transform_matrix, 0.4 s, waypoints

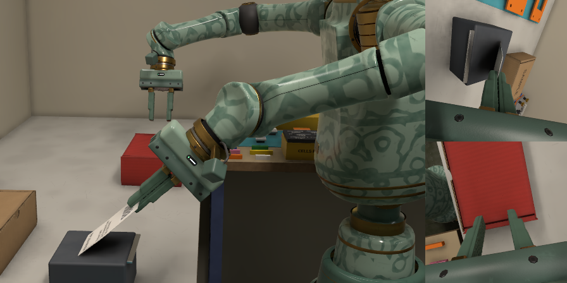R 538 -198 922, -1 37 -93, 100 2 0, 34. L 477 519 948, 74 3 -67, 67 4 74, 0. Base. Camera 335 1368 1260, 4 -97 -25, -100 -5 2
right matrix: -0.018 1.000 -0.009 0.538 0.928 0.020 0.372 -0.198 0.372 -0.001 -0.928 0.922; gripper: 0.034
left matrix: -0.051 0.673 0.738 0.477 0.999 0.037 0.035 0.519 -0.004 0.738 -0.674 0.948; gripper: 0.000
base: 0.000 0.000 0.000

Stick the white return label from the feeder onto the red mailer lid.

right matrix: -0.018 1.000 -0.009 0.538 0.928 0.020 0.373 -0.198 0.373 -0.001 -0.928 0.922
left matrix: 0.084 0.667 0.740 0.482 0.996 -0.053 -0.065 0.470 -0.004 0.743 -0.670 0.990
